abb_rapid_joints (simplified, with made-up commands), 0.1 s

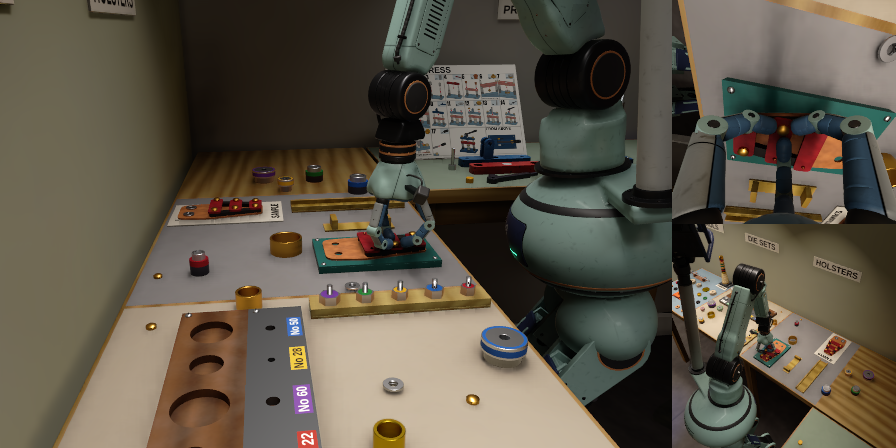R joints -31 25 131 -14 19 48, 291 190 28, 0 -1 -100, 100 -6 0, 19, tips 0 -18 133, 15 9 132, -15 9 133. Torso joints 272. Base. Camera 271 1074 379, 13 -93 -33, -99 -13 0
MoveAbsJ [-31.2,24.6,130.5,-14.1,18.7,47.9], v10, fine, tool0;
g_MoveTo 18.6;
Set_thumb [0.0,-17.6,132.8];
Set_index [14.7,8.7,131.9];
Set_middle [-15.0,8.6,132.5];
Set_torso [272.1];
Set_base [0.0,0.0,0.0];

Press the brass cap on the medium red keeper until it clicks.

MoveAbsJ [-31.5,23.7,130.7,-13.7,19.4,47.8], v40, fine, tool0;
g_MoveTo 19.4;
Set_thumb [0.0,-17.5,132.8];
Set_index [15.0,8.8,132.1];
Set_middle [-14.7,9.0,132.8];
Set_base [0.0,0.1,0.0];
